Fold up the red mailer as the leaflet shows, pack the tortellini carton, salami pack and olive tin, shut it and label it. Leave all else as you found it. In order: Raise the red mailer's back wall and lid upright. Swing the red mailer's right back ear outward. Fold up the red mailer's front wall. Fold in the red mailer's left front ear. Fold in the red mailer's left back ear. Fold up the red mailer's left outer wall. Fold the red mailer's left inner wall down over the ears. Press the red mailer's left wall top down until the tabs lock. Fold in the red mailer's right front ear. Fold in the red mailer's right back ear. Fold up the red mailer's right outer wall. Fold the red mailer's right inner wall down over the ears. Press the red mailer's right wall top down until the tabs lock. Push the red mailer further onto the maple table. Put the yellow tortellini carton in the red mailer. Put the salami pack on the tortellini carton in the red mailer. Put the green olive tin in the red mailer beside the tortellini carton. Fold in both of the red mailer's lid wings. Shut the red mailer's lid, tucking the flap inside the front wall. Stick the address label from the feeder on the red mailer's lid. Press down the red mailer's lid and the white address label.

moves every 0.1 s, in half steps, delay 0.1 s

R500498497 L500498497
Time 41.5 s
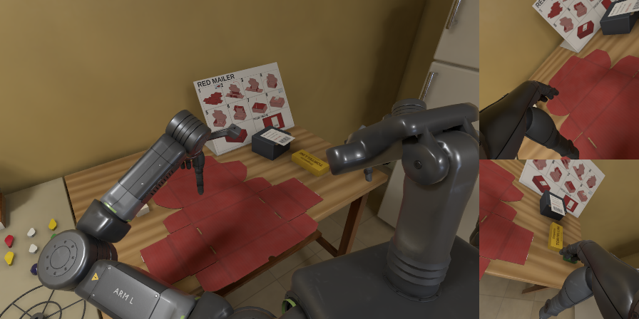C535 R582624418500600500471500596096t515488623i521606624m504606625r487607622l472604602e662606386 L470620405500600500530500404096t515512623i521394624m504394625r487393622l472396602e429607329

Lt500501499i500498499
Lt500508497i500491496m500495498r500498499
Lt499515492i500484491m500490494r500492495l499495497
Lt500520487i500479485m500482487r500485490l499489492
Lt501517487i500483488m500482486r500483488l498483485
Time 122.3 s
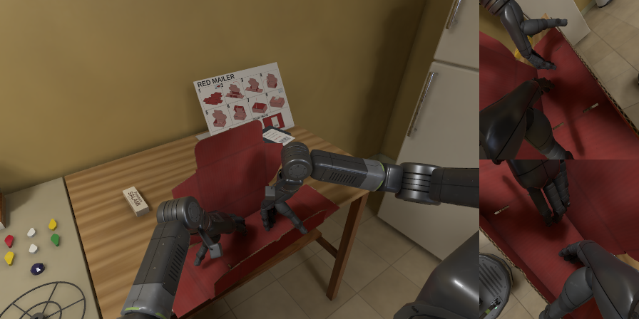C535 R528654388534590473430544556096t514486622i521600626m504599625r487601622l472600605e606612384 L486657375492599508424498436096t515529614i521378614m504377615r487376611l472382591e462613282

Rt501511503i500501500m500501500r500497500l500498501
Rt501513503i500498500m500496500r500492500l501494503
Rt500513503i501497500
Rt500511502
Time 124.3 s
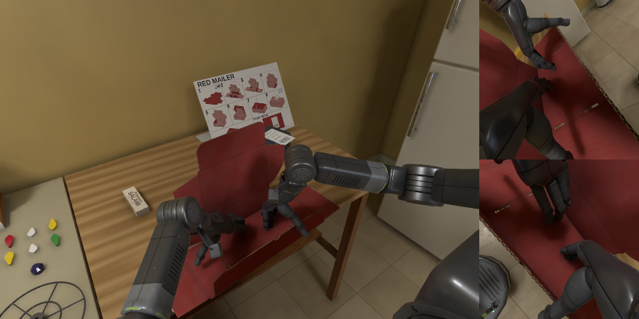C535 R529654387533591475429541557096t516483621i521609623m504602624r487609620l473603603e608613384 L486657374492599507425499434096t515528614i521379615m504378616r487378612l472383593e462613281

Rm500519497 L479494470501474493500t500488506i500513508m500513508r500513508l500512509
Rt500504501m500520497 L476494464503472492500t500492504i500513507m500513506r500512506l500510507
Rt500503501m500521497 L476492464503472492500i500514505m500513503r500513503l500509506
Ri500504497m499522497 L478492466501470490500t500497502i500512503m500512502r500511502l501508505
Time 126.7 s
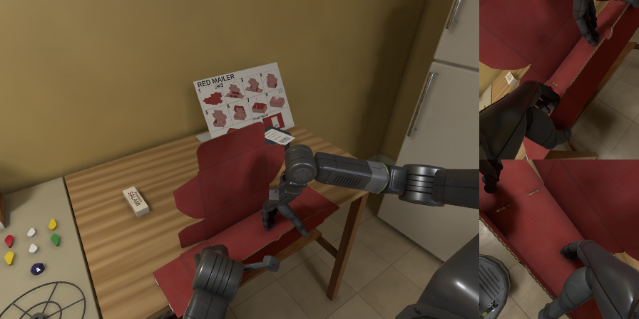C535 R530654386533591475429542557096t515485622i521608623m504605624r487609620l472605602e608613384 L487656351499600505520506402042t515482624i521425625m504424625r487424622l473421609e469625251

Rt499503500 L497500506
L487502515499502499500
Rt500501501 L477502528497506500500
L474500539497508500500
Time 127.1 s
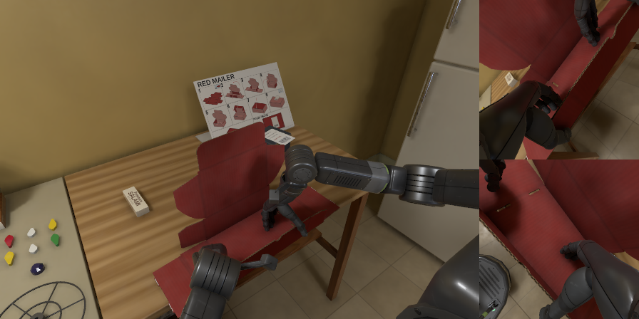C535 R530654386533591475429542557096t515487622i521608623m504605624r487609620l472605602e608613384 L485656353499600505518505402043t515482624i521425625m504424625r487424622l473421609e468624254

L479500541500508500500
Rt500502501i500498501m500511498r500496501l500498501 L486502542500508500500m500500501
Rt500508502i500495502m500501501r500495501 L495502544500508500500t501498501
Rt500513503i499492503m500498502l500498501 L505500551500510497500
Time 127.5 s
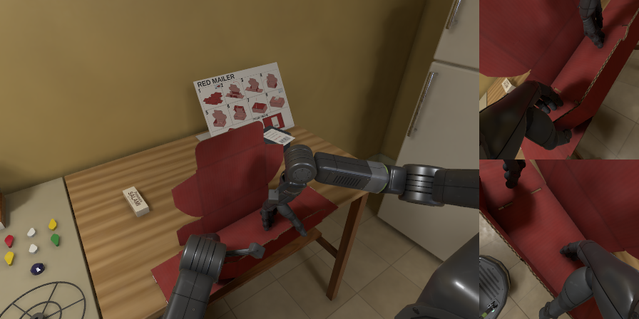C535 R529654387533591475429541557096t515488623i521606624m504608622r487606621l473602604e608613384 L482656362499600504512504401044t514484624i521425625m504424626r487424622l473421609e467624261

Rt500511502i500494502 L515500555501512496500
Rt500509503i500492502m500496503r500496500l499500500 L529500553501514496500t501497500
Rt500507501i500491501m500493502r500491500l499496502 L541500547501518493500
Rt501504501i500493501r500491500l500496502 L546498538500524492500t502497499
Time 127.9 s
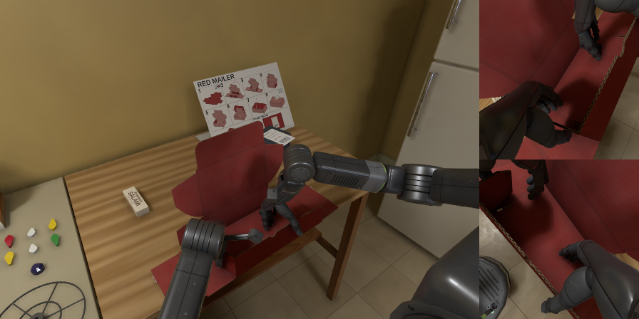C535 R528654387532591475429541557091t515495625i521598626m504604624r487600621l472598606e608613384 L487656372504600504501504400045t513485625i521425625m504424626r487424622l473421609e469624271

Rt500503501m500495502 L551498531500530492500
Rt500501500i500502500 L554498523500532494500t504495499
R511520494493500493500t500501500 L558500513500532494500
Rt500501500m500499501 L559500503500526494500
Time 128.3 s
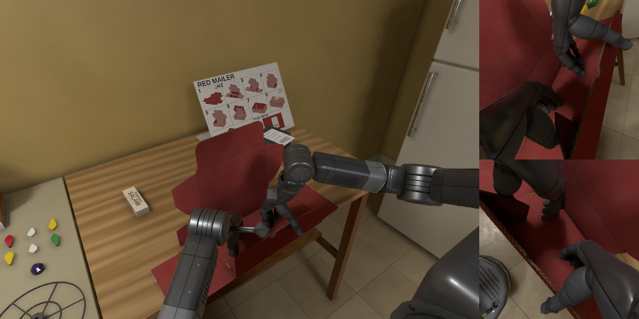C535 R529654387533591474429542556087t515496625i521595626m504600624r487595621l473595607e608613384 L499656377510599503478505402041t516480624i521425625m504424626r487424622l473421609e470624279

Ri500503499m500500501 L555500493499518496500
L537498492499510499500
L510500493499502499500t501500501
Rt500501500 L472500480499488493500t501501501
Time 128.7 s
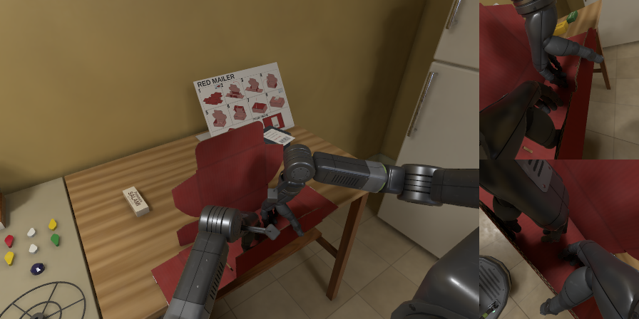C535 R529654387533591474429542556090t515493624i521595626m504600624r487595621l473595607e608613384 L506656376512599501470505405040t516479624i521425625m504424626r487424622l473421609e471624280

L434500464497472486500
L411500453497464483500t500502500
L410500451496464482500t500502500
L413498454496466482500t499502500
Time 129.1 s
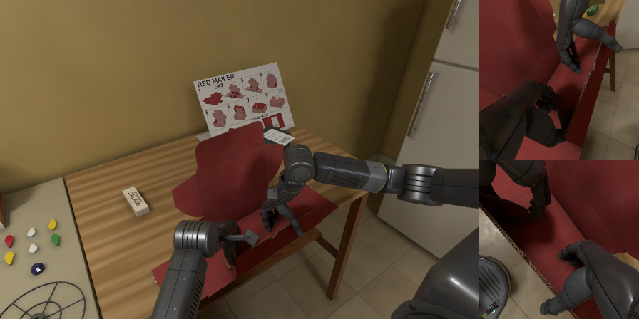C535 R529654387532591474429541556089t516494624i521595626m504599624r487595621l473595607e608613384 L493656369522598503489505401042t516481625i521423626m504424626r487424622l473421609e468624270

L410500457496468482500
Rm500501501 L401500474496470482500i500505500
L393500494499472482500i500503500
L388500506499474482500i500501500
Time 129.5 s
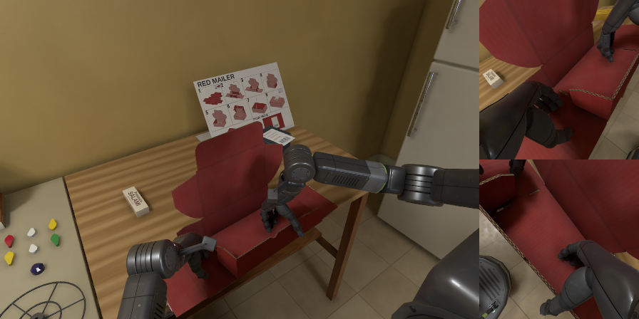C535 R529654387533591474429542556089t515493624i521595626m504599624r487595621l473595607e608613384 L470656362536593507515502401042t516482625i521425626m504424626r487424622l473421609e463619257

L392500508497476483500
L431498507499484490500i500499500
hold
L501500501
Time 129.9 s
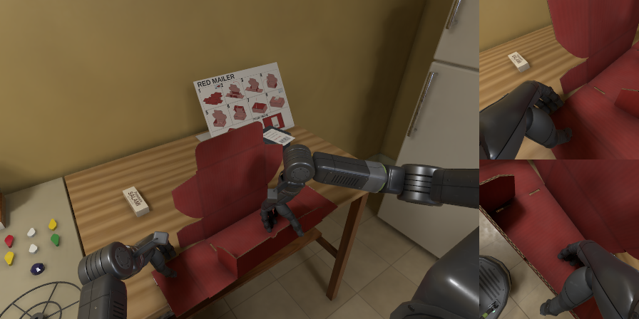C535 R529654387533591474429542556089t515493624i521594626m504599624r487595621l473595607e608613384 L455656363543590511527499404043t515482625i521425626m504424626r487424622l473421609e462618259

hold
hold
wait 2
L503498500
hold
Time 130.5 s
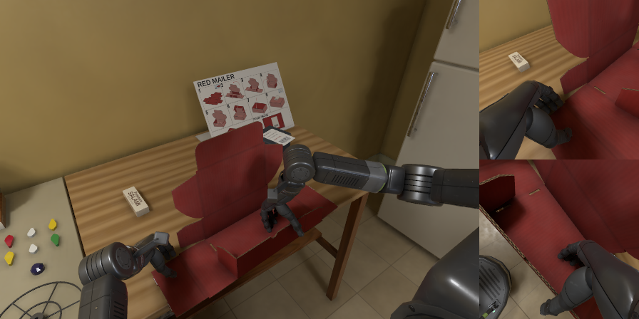C535 R529654387533591474429542556089t515493624i521595626m504599624r487595621l473595607e608613384 L455656363542590511527499404043t515482625i521424626m504424626r487424622l473421609e462618259

hold
hold
L491498528t500504500i500496500m500496500r500495500l500496500
L483498554t500509500i500491500m500491500r500491500l500491500
L487496564500498500500
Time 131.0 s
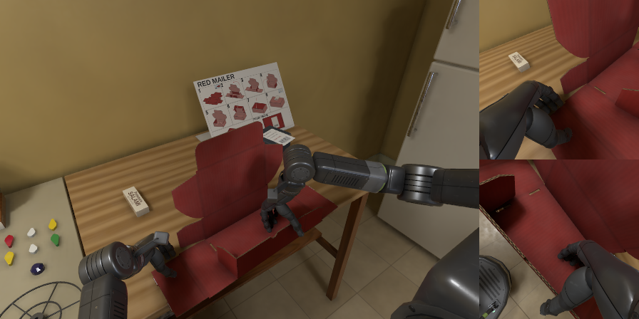C535 R529654387533591474429542556089t515493624i521595626m504599624r487595621l473595607e608613384 L454656366542590511527500404047t515484625i521422626m504422626r487421622l473419609e462618265

L500498557
L522498540500498500500
L542498517500496500500
L548498486501490501500e503510463
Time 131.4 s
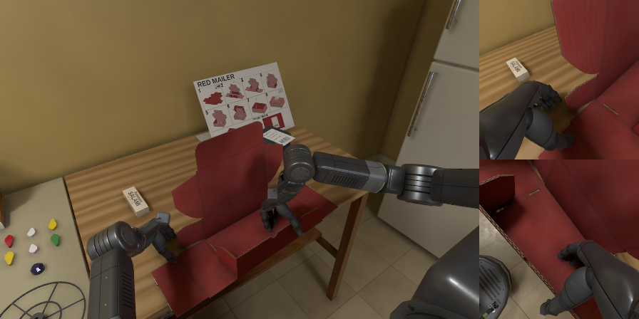C535 R529654387533591474428542556088t515493624i521594626m504599624r487595621l473595607e608613384 L455656376543590512528499404060t515491625i521416626m503415626r487415622l473412609e463618273

L544498462501486501500
L537498455500488500500
L533498459500490500500
L533498468500492500500
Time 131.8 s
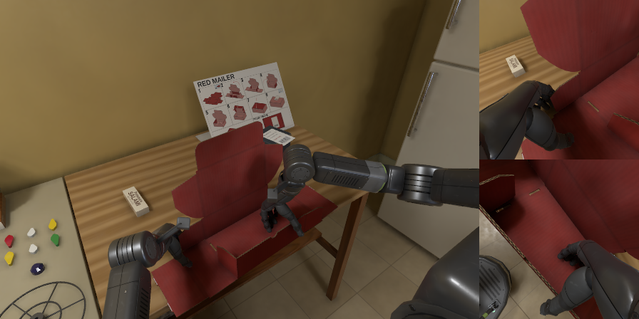C535 R529654387533591474429542556089t515493624i521595626m504599624r487595621l473595607e608613384 L464655369541590516536500407061t515491625i521415625m503415626r487415622l473412609e464620260

L538500473499494501500
L547500482499496501500i500502500
L554500489499494501500
L559500500501494501500i500503500
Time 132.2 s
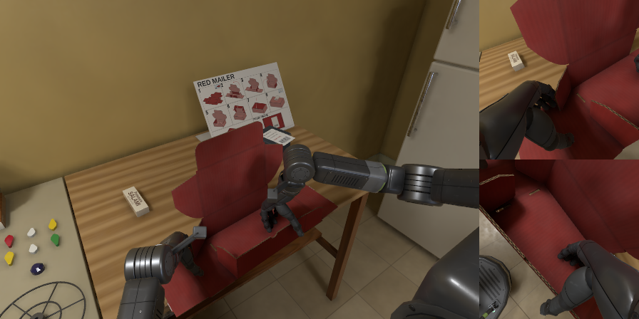C535 R529654387533591474429542556089t515493624i521595626m504599624r487595621l473595607e608613384 L473655364539590518541500409061t515491625i521414625m503415626r487415622l473412609e466622255

L564502513504492504500
L563502524506492506500i500503500
L558502533506492506500
L548502543507494504500
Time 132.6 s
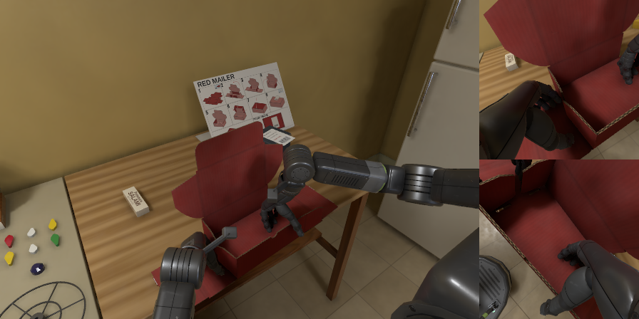C535 R529654387533591474429542556089t515493624i521595626m504599624r487595621l473595607e608613384 L484656366535591522546504411061t515491625i521416625m503415626r487415622l473412609e472627256

L541502550506494503500i501500500
L528502560504494504500
L514500559i501499500
L505498540501498501500
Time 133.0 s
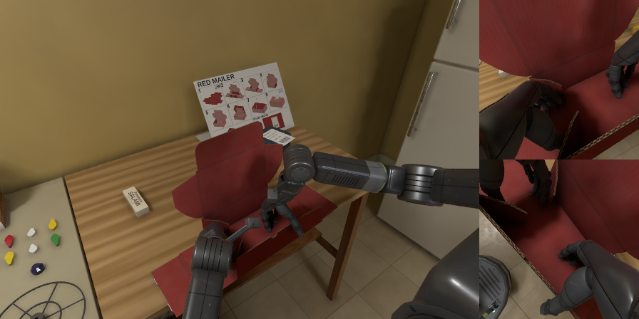C535 R529654387533591474429542556089t515493624i521595626m504599624r487595621l473595607e608613384 L492656376531591528550509414060t514491625i521417625m503416626r487415622l473412609e479633265

L499498510501498501500i500499500m501499500
R511518494 L485496476500494508500
L468494447496490516500m501498499
L462494433493490518500t500500499
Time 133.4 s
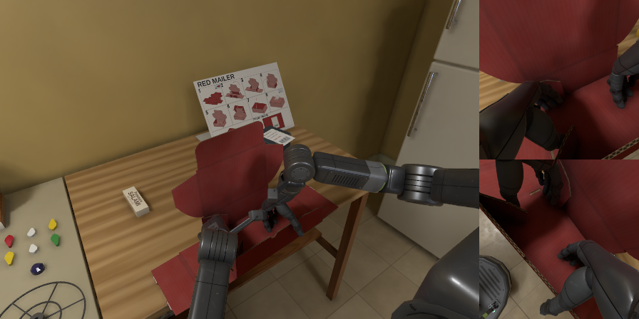C535 R529654387533591474429542556089t516494624i521595626m504599624r487595621l473595607e608613384 L490656377526592529553512416060t515491625i521416625m504416626r487415622l473412609e480633265

L461494432494490520500
L462492433494488520500i500499500
L465492439494488517500m500501500
L479496462497492511500t500500501
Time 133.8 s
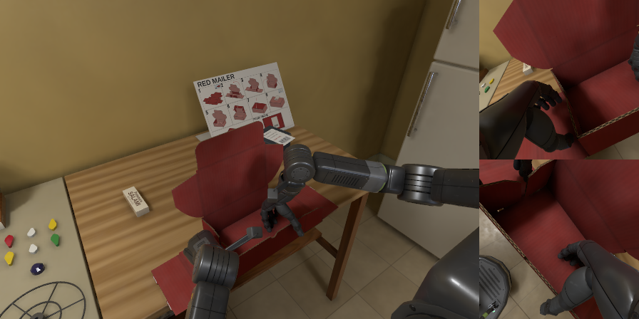C535 R529654387533591474429542556089t516494624i521595626m504600624r487595621l473595607e608613384 L481655363510596527558516420061t515491624i521416625m505415625r487415622l473412609e477632253

L493498487499498504500
hold
hold
hold
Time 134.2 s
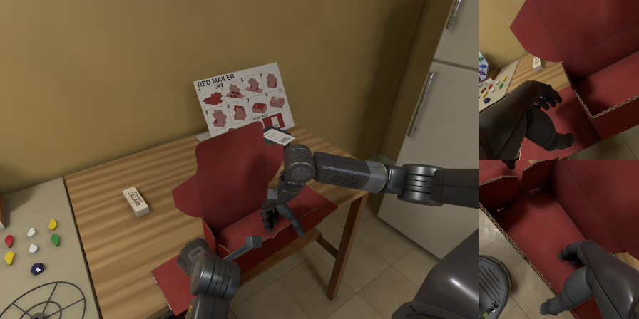C535 R529654387533591474429542556089t516494624i521595626m504600624r487595621l473595607e608613384 L479654359507596526559517421060t515491625i521415625m505415625r487415622l473412609e477631252

L513508473508500514500t500503500i500497500m499497501r500496500l500497500e510502459
L526516444518498527500t500509500i500491500m499491501r500491500l500493498e532504415
L532518429522498531500t500514500i499487500m500486500r500487500l500489496
L530516431522498531500t500517499i499487500m500483500r500487500l500489495
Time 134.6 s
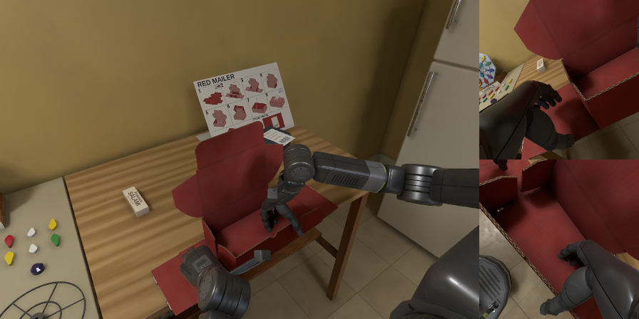C535 R529654387533591474429542556089t516494624i521595626m504599624r487595621l473595607e608613384 L482656352495594534557531424072t515496625i521409626m504409626r487409622l473407608e483632237

L530518431521498533500t500514498i500489499m500486499r500486499l500492496
L530518434521498533500i500491498l500494497
L527524442521498530500l499495497e591492419
L522532451521498527500e592492434
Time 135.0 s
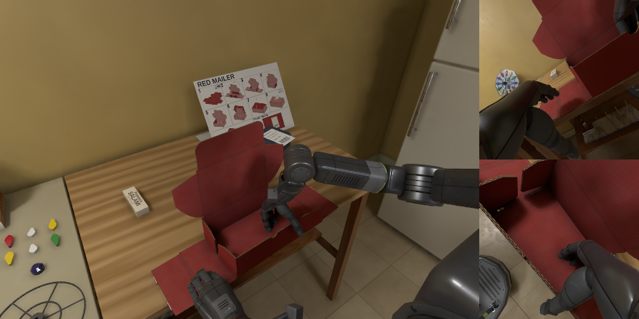C535 R529654387533591474429542556089t516494624i521596626m504600624r487595621l473595607e608613384 L487660338473583549547555432096t515512623i521394624m504393625r487393621l473397603e501631218

L513544468521500524500e574496464
L509560483521500521500e535502490
L503568494524500519500e501512516
L499574504527500519500e483522537
